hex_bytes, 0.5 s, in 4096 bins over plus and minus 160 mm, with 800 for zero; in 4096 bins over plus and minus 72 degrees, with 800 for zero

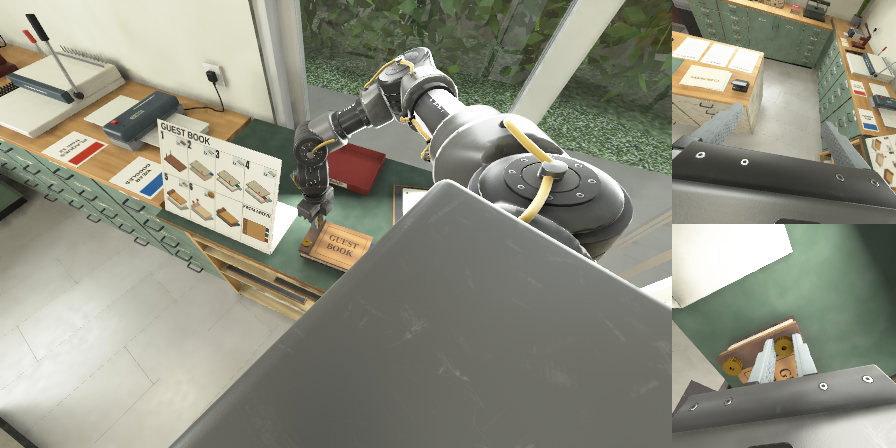R -56 691 477, 0 100 0, 56 0 83, 24. L -641 128 -236, -75 56 36, 44 0 90, 110. Base. Head -46 56. Camera 754, 0 83 56, 100 0 0

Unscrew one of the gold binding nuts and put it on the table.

8078097FF80080075BFFF800800800800800800000800800800800800
